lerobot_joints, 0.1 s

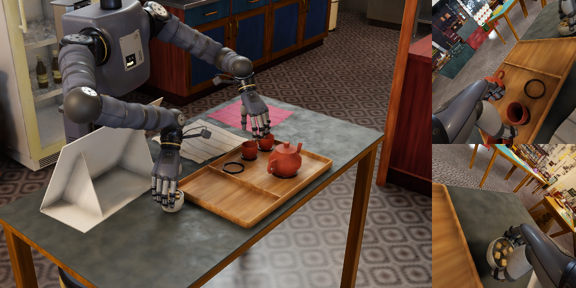R joints 84 55 -114 119 50 -97 145, 435 -326 845, -1 -1 -100, 29 -96 0, 66, tips 15 7 125, 22 87 125, 4 88 125, -12 82 122, -27 84 109. L joints 52 32 -58 105 49 -70 19, 536 49 905, 0 0 -100, -74 67 0, 76, tips 15 -1 124, 21 -92 125, 4 -92 125, -13 -92 121, -28 -93 107. Torso joints 699. Base. Camera 1082 -1489 1710, -36 81 -46, 92 40 0
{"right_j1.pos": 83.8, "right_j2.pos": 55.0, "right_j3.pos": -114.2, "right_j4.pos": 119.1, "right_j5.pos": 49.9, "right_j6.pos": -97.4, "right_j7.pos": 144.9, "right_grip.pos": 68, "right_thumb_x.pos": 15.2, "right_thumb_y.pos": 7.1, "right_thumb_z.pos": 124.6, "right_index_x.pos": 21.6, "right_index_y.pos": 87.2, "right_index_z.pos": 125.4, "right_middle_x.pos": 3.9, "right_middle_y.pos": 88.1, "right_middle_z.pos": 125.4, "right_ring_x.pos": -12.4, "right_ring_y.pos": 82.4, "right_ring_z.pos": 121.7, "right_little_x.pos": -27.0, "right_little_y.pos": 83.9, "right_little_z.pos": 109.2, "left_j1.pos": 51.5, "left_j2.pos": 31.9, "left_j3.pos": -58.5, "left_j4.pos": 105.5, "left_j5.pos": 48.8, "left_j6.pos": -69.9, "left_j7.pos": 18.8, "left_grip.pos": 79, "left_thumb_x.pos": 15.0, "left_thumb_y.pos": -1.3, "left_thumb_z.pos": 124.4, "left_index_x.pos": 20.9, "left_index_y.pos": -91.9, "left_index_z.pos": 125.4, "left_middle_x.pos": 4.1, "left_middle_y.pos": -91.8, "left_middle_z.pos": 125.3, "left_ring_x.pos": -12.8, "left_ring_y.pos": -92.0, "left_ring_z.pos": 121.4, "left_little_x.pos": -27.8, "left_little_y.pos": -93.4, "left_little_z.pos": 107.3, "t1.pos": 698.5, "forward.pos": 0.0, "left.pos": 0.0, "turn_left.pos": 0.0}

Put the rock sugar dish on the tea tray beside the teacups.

{"right_j1.pos": 86.8, "right_j2.pos": 55.8, "right_j3.pos": -114.0, "right_j4.pos": 121.0, "right_j5.pos": 52.1, "right_j6.pos": -99.0, "right_j7.pos": 144.1, "right_grip.pos": 53, "right_thumb_x.pos": 15.7, "right_thumb_y.pos": 23.4, "right_thumb_z.pos": 123.9, "right_index_x.pos": 21.2, "right_index_y.pos": 76.5, "right_index_z.pos": 125.4, "right_middle_x.pos": 4.0, "right_middle_y.pos": 81.2, "right_middle_z.pos": 124.8, "right_ring_x.pos": -12.4, "right_ring_y.pos": 81.5, "right_ring_z.pos": 121.7, "right_little_x.pos": -27.1, "right_little_y.pos": 83.8, "right_little_z.pos": 109.2, "left_j1.pos": 51.4, "left_j2.pos": 31.9, "left_j3.pos": -58.5, "left_j4.pos": 105.5, "left_j5.pos": 48.7, "left_j6.pos": -69.8, "left_j7.pos": 18.7, "left_grip.pos": 79, "left_thumb_x.pos": 15.0, "left_thumb_y.pos": -1.0, "left_thumb_z.pos": 124.4, "left_index_x.pos": 21.0, "left_index_y.pos": -92.5, "left_index_z.pos": 125.3, "left_middle_x.pos": 4.1, "left_middle_y.pos": -91.9, "left_middle_z.pos": 125.3, "left_ring_x.pos": -12.7, "left_ring_y.pos": -92.9, "left_ring_z.pos": 122.0, "left_little_x.pos": -27.8, "left_little_y.pos": -93.8, "left_little_z.pos": 107.3, "t1.pos": 699.6, "forward.pos": 0.0, "left.pos": 0.0, "turn_left.pos": 0.0}
